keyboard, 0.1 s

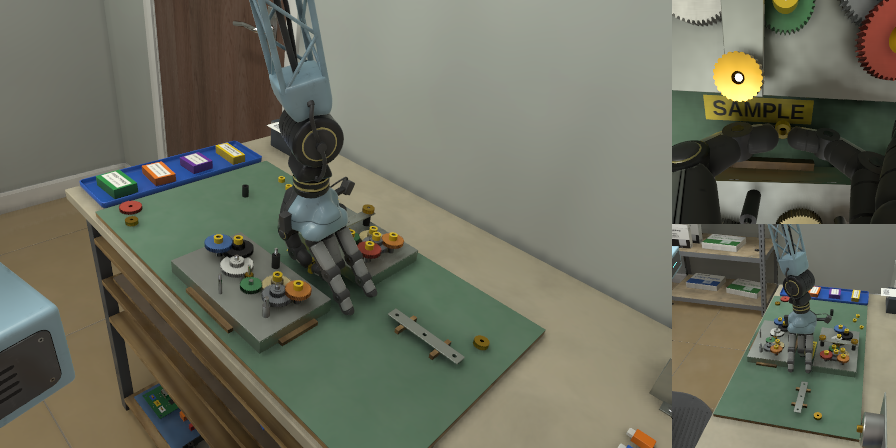R 14 574 743, 8 99 8, 70 1 -71, 8, tips 0 -18 158, 30 118 163, 0 13 160, -30 121 159. Camera 596, 5 54 84, 99 -10 0

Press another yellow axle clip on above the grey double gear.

> d1 r5 x8 index 0 -2 1 ring 0 -1 1
